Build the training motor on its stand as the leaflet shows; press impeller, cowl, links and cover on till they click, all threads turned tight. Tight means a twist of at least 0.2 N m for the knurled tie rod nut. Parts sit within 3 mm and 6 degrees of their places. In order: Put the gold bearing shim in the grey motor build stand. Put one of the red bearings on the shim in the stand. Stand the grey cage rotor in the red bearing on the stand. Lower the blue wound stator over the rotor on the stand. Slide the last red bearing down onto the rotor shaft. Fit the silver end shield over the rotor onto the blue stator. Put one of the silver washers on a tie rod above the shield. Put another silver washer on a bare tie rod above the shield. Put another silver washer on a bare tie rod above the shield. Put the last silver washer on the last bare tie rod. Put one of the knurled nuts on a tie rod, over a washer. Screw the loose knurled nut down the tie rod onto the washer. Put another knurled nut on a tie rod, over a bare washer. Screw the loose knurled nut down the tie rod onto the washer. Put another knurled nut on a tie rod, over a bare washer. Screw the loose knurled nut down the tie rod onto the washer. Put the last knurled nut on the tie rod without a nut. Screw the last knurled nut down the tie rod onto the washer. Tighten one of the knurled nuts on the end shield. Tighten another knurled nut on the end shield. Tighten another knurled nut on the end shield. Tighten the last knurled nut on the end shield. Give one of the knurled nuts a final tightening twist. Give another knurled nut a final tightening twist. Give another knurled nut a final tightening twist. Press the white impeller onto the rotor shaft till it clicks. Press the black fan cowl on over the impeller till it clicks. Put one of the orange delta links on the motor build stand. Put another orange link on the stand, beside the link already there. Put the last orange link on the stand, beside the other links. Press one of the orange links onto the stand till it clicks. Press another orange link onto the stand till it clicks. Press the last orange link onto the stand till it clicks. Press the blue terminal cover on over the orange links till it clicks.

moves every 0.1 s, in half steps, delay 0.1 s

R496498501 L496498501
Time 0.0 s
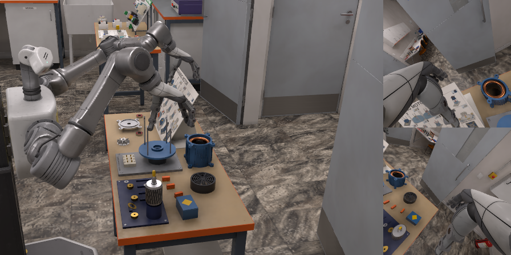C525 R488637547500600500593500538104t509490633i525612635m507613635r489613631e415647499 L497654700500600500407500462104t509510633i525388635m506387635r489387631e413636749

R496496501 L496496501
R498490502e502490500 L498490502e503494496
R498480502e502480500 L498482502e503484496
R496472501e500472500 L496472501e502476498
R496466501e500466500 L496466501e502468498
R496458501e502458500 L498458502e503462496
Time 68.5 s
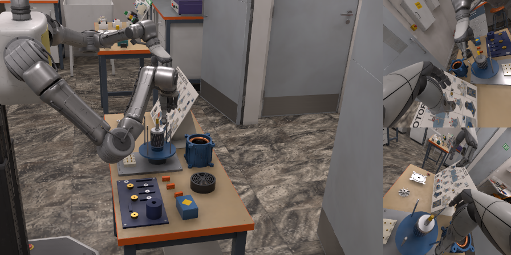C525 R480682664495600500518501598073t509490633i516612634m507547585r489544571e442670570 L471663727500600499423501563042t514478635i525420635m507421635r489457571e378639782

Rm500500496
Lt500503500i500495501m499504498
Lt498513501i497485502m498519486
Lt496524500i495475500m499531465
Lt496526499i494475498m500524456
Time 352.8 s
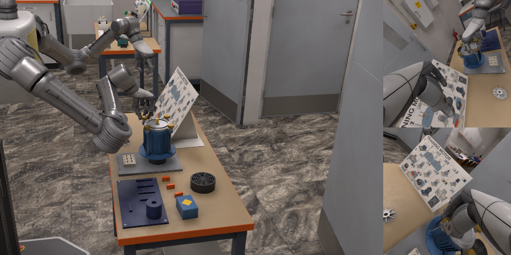C525 R456688675500600501580499559012t516535634i526558634m506567636r489547560e440660573 L451663741499600500422499563018t516473622i517425623m507453580r489457571e362661768

Rm500500499
Rt500500499m500500499
Ri500501500m500500499
Rt499496500i500505500m499504500
Rt499493500i501514500m500506499r500498505
Ri501516500m501504499r500497507
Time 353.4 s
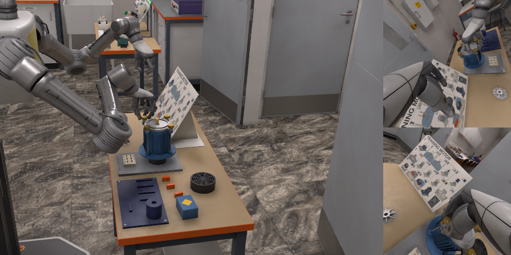C525 R456688675500600501581499559020t515531633i526562634m505571636r489547560e440660573 L451663741499600500422499563018t516473622i517425623m507453580r489457571e362661768

Rt500498501i499510501m502501500r500497507
R498488498t500502501i499502501m501499500r500499506
R501464494i499498501
R509450488498494500500
R519454479498486500500m500499500r500500501
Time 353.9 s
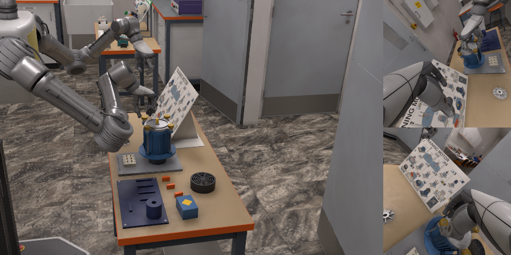C525 R457684674500600501580499560029t515528634i525573636m507573635r489544570e441659573 L451663741499600500422499563018t516473622i517425623m507453580r489457571e362661768

R530468476500478500500
R541482470500472500500
R546490465500466500500
R549494463500464500500
R549494463502464500500
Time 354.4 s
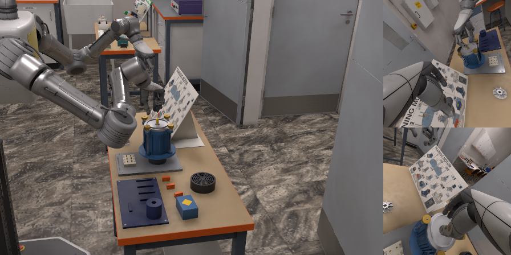C525 R467678667501600500563500578028t515529634i525573636m507573635r489544571e445650563 L451663741499600500422499563018t516473622i517425623m507453580r489457571e362661768

R548492465502464500500
R548492465500466500500
R548494465500466500500
R546496467500466500500
R539502470500470500500
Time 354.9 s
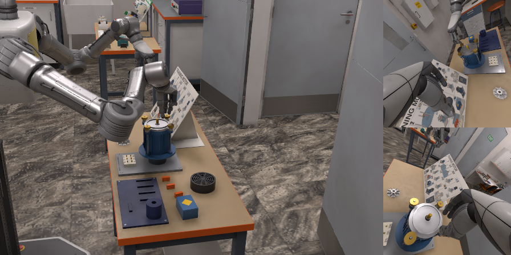C525 R481677659500600500534500594028t515529634i525573636m507573635r489544571e448638551 L451663741499600500422499563018t516473622i517425623m507453580r489457571e362661769

R529514478502478500500
R515530487500488500500
R504532493
R499516496
hold
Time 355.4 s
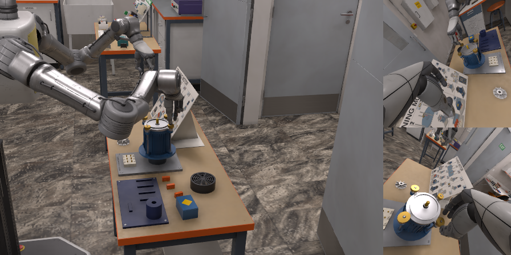C525 R487683655500600500520500598028t515529634i525573636m507573635r489544571e448635549 L451663741499600500422499563018t516473622i517425623m507453580r489457571e362661769

hold
hold
R498500500
hold
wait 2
R496510499502502500500
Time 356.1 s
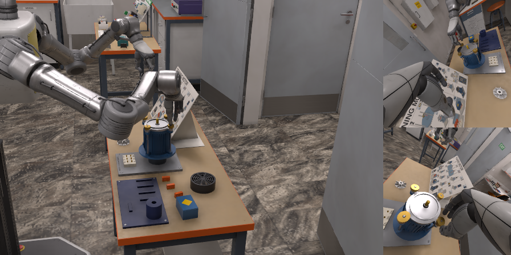C525 R487683655500600499521500598028t515529634i525573636m507573635r489544571e448635549 L451663741499600500422499563018t516473622i517425623m507453580r489457571e362661769

R494520501502506500500
R494524501502506500500
R496522501500506500500t500502500i500498500m500498500
R496514499500502500500t501505500i500494500m500495500
Rt501505500m500495500
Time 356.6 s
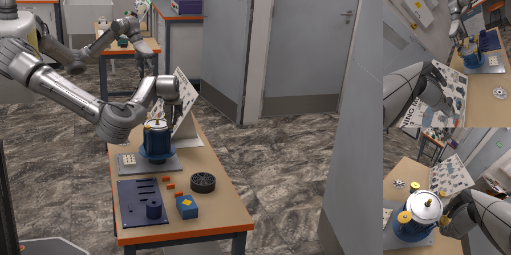C525 R486688655500600500525500597027t515529634i525572636m507572635r489544571e447639550 L451663741499600500422499563018t516473622i517425623m507453580r489457571e362661769

R498498500500496500500t501505500i500494500m500495500
R498498500500496500500t500500499i500494500m500499500
R498498498500496498500t501514496i499493498m500493497r500500499
R498498498500496498500t503529489i498488495m499487494r500500497
R498498498500496500500t503531488i498487494m499486493
